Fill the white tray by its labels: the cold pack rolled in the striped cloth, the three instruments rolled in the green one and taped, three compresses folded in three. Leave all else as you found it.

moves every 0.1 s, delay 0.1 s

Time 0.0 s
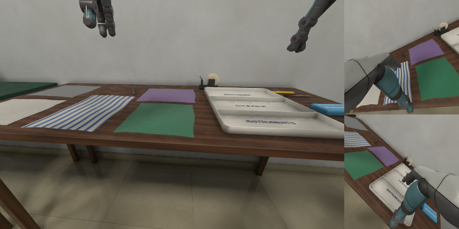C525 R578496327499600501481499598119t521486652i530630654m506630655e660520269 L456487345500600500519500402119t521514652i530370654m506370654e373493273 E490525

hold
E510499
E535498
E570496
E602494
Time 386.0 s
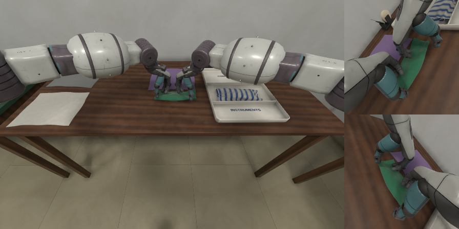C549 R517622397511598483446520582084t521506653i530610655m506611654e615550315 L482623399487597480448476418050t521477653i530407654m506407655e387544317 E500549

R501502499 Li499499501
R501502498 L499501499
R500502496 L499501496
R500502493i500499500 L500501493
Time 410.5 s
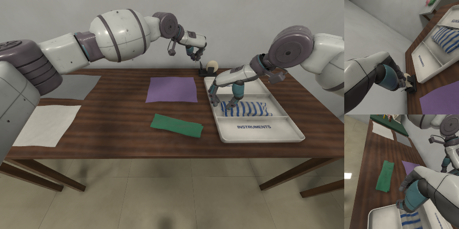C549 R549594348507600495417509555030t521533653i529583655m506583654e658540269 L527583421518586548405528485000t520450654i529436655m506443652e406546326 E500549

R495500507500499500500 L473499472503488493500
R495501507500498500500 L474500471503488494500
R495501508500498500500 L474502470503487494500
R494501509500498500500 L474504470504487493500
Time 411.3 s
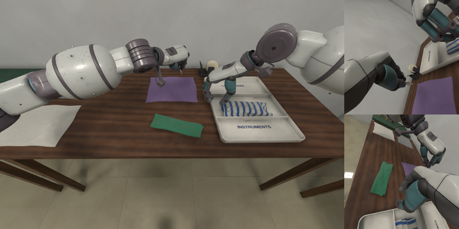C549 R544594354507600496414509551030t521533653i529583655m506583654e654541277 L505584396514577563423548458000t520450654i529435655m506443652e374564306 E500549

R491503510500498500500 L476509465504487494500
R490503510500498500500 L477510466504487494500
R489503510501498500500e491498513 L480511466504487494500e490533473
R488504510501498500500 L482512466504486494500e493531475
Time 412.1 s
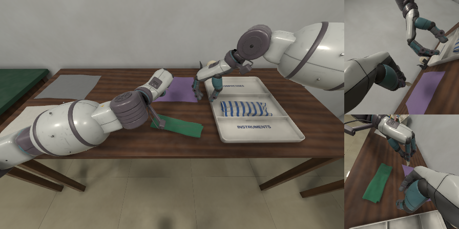C549 R535598362508600496411509545030t521533653i529583655m506583654e646542288 L489591368503567574453566442000t520450654i529435656m507444651e365592283 E500549

R479512508499495498500 L492525470504486495500e512538479
R477512508499495498500 L493527471504486495500e514538478
R478514507500495498500 L496528472504487495500e516537478
R479514506500495499500 L497528475503488495500e516534479
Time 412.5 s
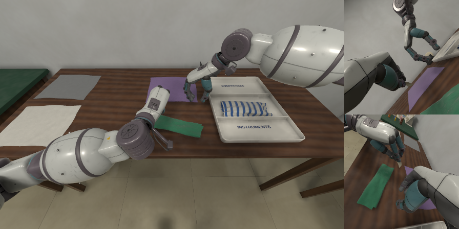C549 R526603365511599495408512538030t521533653i529583655m506583654e639543296 L486599355495562578469573439000t520450654i529435656m507444651e368606274 E500549

R483511505500496499500 L499523481502491496500
R488509503 L500518487501493498500
R494505502 L501510494
R498502501500500500500 L501504498500498500500
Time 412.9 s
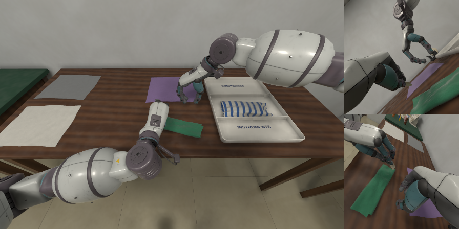C549 R520607367513599496407514533030t521533653i529583655m506583654e633546302 L485607348489560579481577439000t520450654i529435656m507444651e373617267 E500549

L500501500
hold
L500501500
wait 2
L500501501
hold
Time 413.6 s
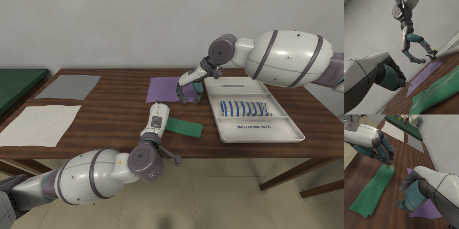C549 R519607367513599496407514533030t521533653i529583655m506583654e632546303 L485608348489560579481577439000t520450654i529435656m507444651e374619266 E500549

hold
hold
R498500500500500499500 L501501500
R496500500500500498500 L502503501500501499500
R492500500500500496500 L502504503499502497500
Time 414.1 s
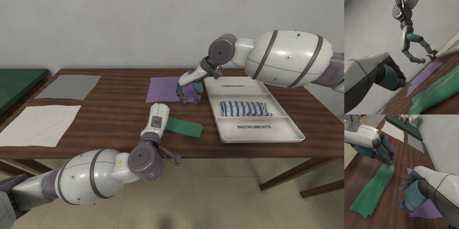C549 R519607367513599496407514533030t521533653i529583655m506583654e632546303 L485608348489560579481577439000t520450654i529435656m507444651e374619266 E500549

R490501500500500495500 L502505504499502496500
R488501500500500494500 L502506503499502496500
R489501499500500494500 L503507503499502496500
R489501499500500494500 L503506503498503496500
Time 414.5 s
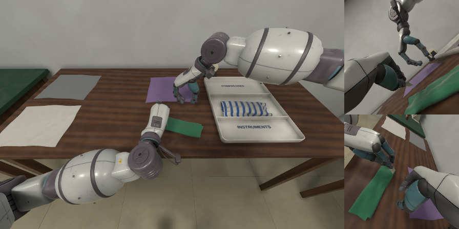C549 R516608367520598495408520533030t521533653i529583655m506583654e627544307 L486610349493562578483577438000t520450654i529435656m507444651e373619265 E500549

R489502499500500494500 L502507503498503496500
R489503499500500494500 L501507503499502495500e494497497
R489503500500500494500 L500507502499502495500
R489503500500500494500 L500507501499502496500
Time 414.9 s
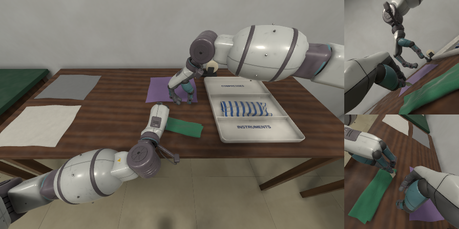C549 R512608367528596495410528534030t521533653i529583655m506583654e621542312 L487613351500564577485576437000t520450654i529435656m507444651e372618264 E500549

R490503499500500495500e485493510 L500507501499502497500
R491504498 L500507500
R492505498 L500507500
R492508497 L500508500
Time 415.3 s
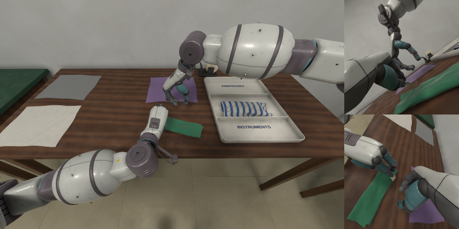C549 R508609367534594495412534534030t521533653i529583655m506583654e615540316 L488616351505564576487576437000t520450654i529435656m507444651e370618262 E500549

R492507497 L500507500
R493506498 L500507498
R494505498 L499507496
R496504499 L499506496
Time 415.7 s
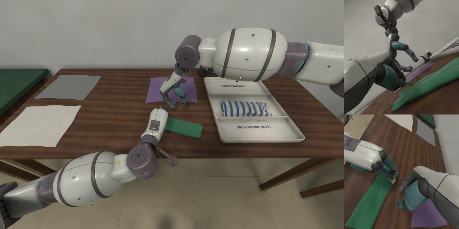C549 R504612366534594495412534534030t521533653i529583655m506583654e613542317 L488619351504564576487576437000t520450654i529435656m507444651e370619260 E500549

R497502499 L499504497
R499501500 L499502498
hold
hold
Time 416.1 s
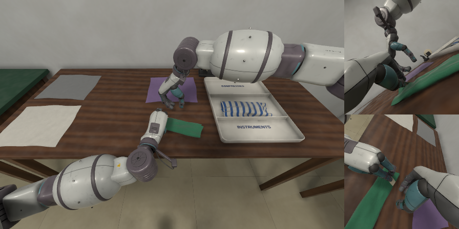C549 R503613365534594495412534534030t521533653i529583655m506583654e612543318 L487621349505564576487576437000t520450654i529435656m507444651e370619259 E500549

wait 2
R498500499
R496501497
R494502496
R493503495
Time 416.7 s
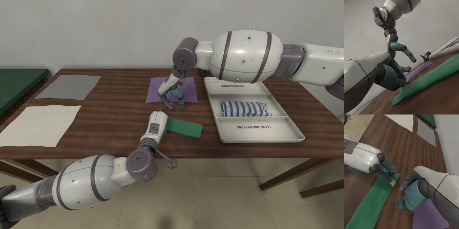C549 R502614365534594495412534534030t521533653i529583655m506583654e611543318 L487621349505564576487576437000t520450654i529435656m507444651e369619259 E500549

R492505494 L500501500
R492506494
R494506494
R495506495 L500501500
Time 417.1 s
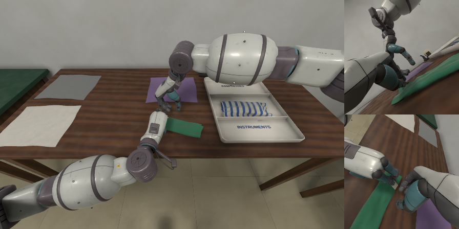C549 R499616362534594495412534534030t521533653i529583655m506583654e609544319 L487622349504564576487576437000t520450654i529435656m507444651e369619259 E500549

R496507496e497499502
R496508496e497500502 L500501500
R496509496 L500501500
R497510496 L500502501e499497502
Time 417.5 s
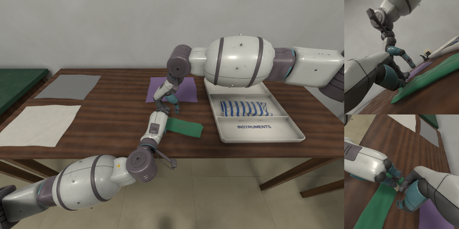C549 R497618360534594495412534534030t521533653i529583655m506583654e608544320 L487621349504564576487576436000t520450654i529435656m507444651e370619258 E500549

R498511498
R499511499 L500502501
R499511499
R500509499 L500502500
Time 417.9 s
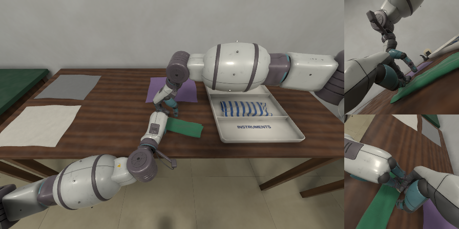C549 R496623360534594495412534534029t521533653i529582654m506583654e608547320 L487623349504564576487576436000t520450654i529435656m507444651e369619259 E500549

R501509499
R502509499i501504501 L500501500
R502509500i501507502
hold
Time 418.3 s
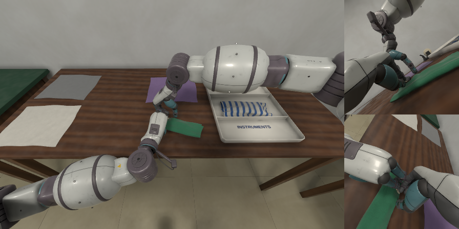C549 R496625360534594495412533534028t521533653i530581654m506583654e608548320 L487623350505564576487576437000t520450654i529435656m507444651e369619259 E500549

hold
R500501500500500499500i500505501 L500500500
hold
Ri500505501 Lt504469486
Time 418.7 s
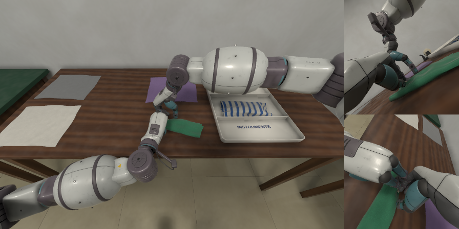C549 R496625360534594495412534534029t521533653i530582654m506583654e607548320 L487623350505564576487576437000t520450654i529435656m507444651e369619259 E500549

Ri500506501 L500499501t503478491i500516493m500498500
R500502500i500506502 L500497502t502496497i501501498m499488502
Lt501509499i500490500
Ri500506502 Lt501500500i499501499m499493503
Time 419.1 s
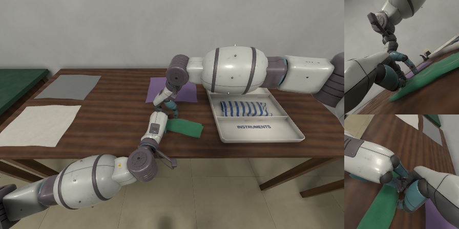C549 R496625359534594495412534534029t521533653i530582654m506583654e607548320 L487622350505564576487576437000t521449653i531434655m506438652e369619259 E500549

Ri500507501 L500499500t501502501i499498500m500495503
Ri500508501 L500499499t500503501i500498499m500492502
L499499496t500509500i500492500m500488501
L498498493t500511500m500487500
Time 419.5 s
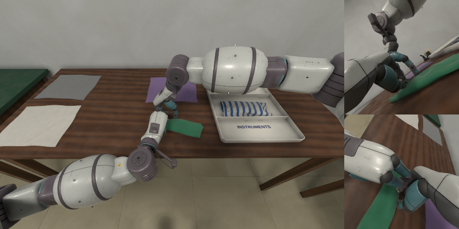C549 R496625359534594495412534534029t521533653i530582654m506583654e607548320 L487622350505564576487576437001t521453653i529432655m506431655e370619259 E500549

L497498491t501509499i500495500m500490500
Ri500508502 L497498491m500499500
L496497490m500504500
Ri500508501 L496494488
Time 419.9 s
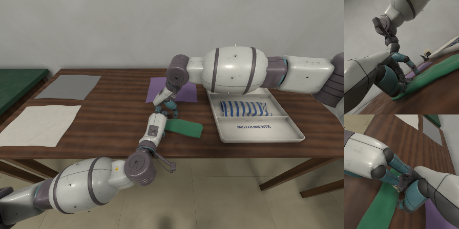C549 R496625359534594495412534534029t521533653i530582655m506583654e607548320 L486621346505564576487576437020t522462652i530424654m506420655e368619257 E500549

Ri500509501 L495493486t499501501e493495496
L496493487t499498501
L497496493t500496501
L499499498t500496500
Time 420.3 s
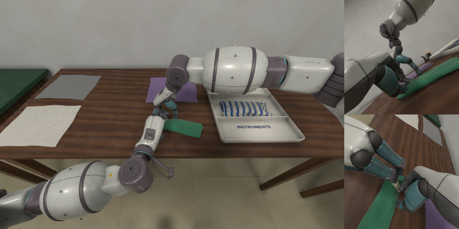C549 R496625359534594495412534534030t521533653i530583654m506583654e607548320 L484618341505564576487576437020t521464653i530424654m506423655e366617255 E500549

hold
hold
hold
hold
Ri501508502
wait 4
L495500501499501500500i500499500
Ri500508502 L489500501498502501500t500502500i500498500m500498500
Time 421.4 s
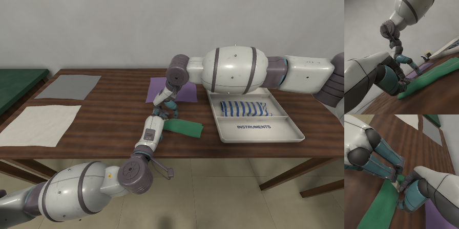C549 R496625360534594495412534534030t521533653i530583655m506583654e607548320 L484618340505564576487576437017t521461653i530424654m506423655e366617255 E500549

L482499502497504501500
L478499503495505502500
Ri500508501 L474498505494506502500t500503500i500497500m500497500e466460494
R500502501 L472497507493507503500t500501500i500498500m500499500
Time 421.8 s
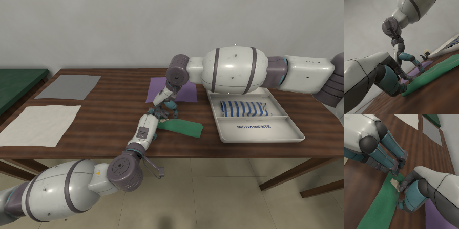C549 R496625360534594495412534534029t521533653i530583655m506583654e607548320 L478618341507568573483573434020t521462653i530422654m506422655e357609253 E500549

R500499500 L472497511492509503500t500504500i500495500m500496500
R500496500i500508501 L472497514492509503500t500501500i500499500m500499500
R500493500 L473496517492509503500t500504500i500496500m500496500
R500490500i500502500 L474496517491509503500t500501500i500499500m500499500
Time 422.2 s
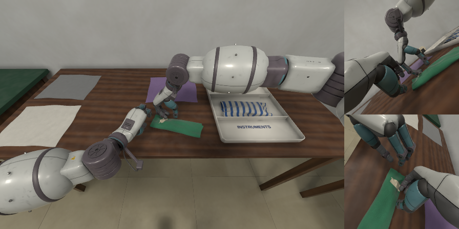C549 R496624359534594495412534534032t521533653i530588656m506583654e607548320 L467617344512575565472565430027t521465653i530418654m506418655e344590249 E500549

R499489499i500495499 L476495518491510503500t500505500i500496500m500496500
R499490498i500493499 L477495518491510503500t500501500i500499500m500499500
R498490496 L479494519491510503500t500504500i500496500m500496500
R497489495 L480494520491510504500t500501500i500499500m500499500
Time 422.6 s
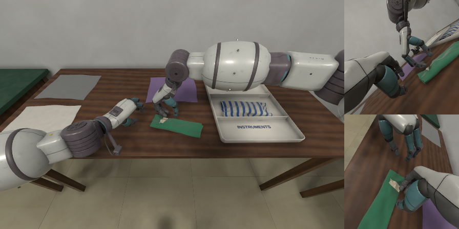C549 R496620359534594495412534534031t521533653i530586655m506583654e607546320 L457616351516583553459555427033t521469653i530415654m506415655e336574247 E500549

R497490494e499492501 L482494521491510504500t500504500i500496500m500496500e495467509
R497492494i500499500 L483494520490510503500t500501500i500499500m500499500e497469511
R497495494 L485493519490510503500t500504500i500496500m500496500
R497498494 L487493517490510503500t500501500i500499500m500499500
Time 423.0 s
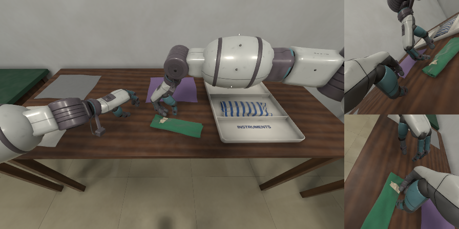C549 R495617357535594495412534534030t521533653i530584655m506583654e607543320 L450614358517589542447544427038t521471653i530413654m506413655e334561250 E500549

R497500495 L490493516490510504500t500505500i500496500m500496500
R498501496 L491493515490510504500t501501500i500499500m500499500
R498502496 L493493513491510503500t501505500i500496500m500496500
R498502496 L495494511492509503500t500501500i500499500m500499500
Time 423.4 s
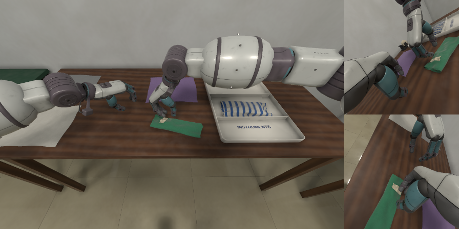C549 R494616354535594495412534534030t521533653i530583655m506583654e607543320 L445611364517595527435532431044t521474653i530410654m506410655e335553256 E500549

R498502496 L497496508494507502500t500504500i500496500m500496499
L498496505495505502500t500506500i500494500m500494499
R500501499 Lm500494500
hold
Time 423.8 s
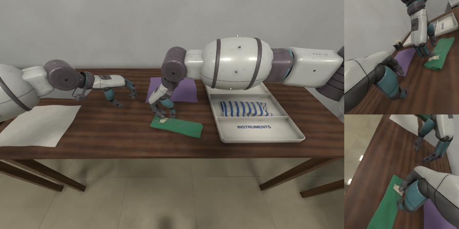C549 R493617353535594495412534534030t521533653i530583655m506583654e607544320 L443609368516598515426522436053t521478653i530405654m506405654e337551261 E500549

hold
hold
R499500498499501500500
R498500497498501501500
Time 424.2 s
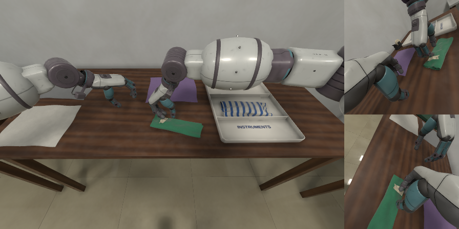C549 R493617353534594495412534534030t521533653i530583655m506583654e607544321 L442609368516598514426521436060t521482653i530402654m505402655e337551262 E500549

R497501496497502502500
R498501495496503502500
R498502495495503501500
R498503496495503501500
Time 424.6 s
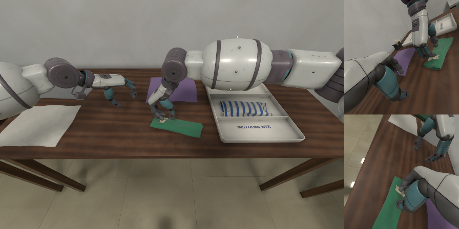C549 R492617351532594489413534535030t521533653i530583655m506583654e607545320 L442609368516598514426521436060t521482653i530402654m505402655e337551262 E500549

R498505497
R499507498
R500509498
R500509499
